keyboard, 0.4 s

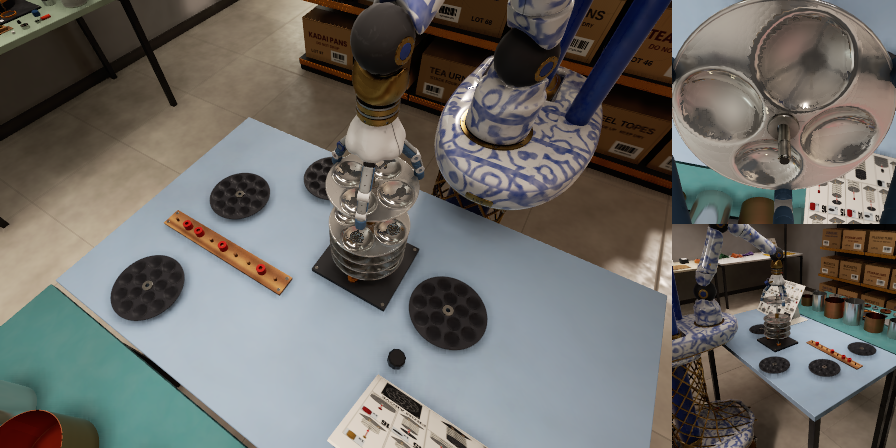R 49 462 410, 1 100 0, 70 0 -71, 142, tips 0 -87 144, 74 43 144, -74 42 144. Base. Camera 1515, -2 82 58, 100 3 0

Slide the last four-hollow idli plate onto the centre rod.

> d1 f39 s2 k2 l2 x1
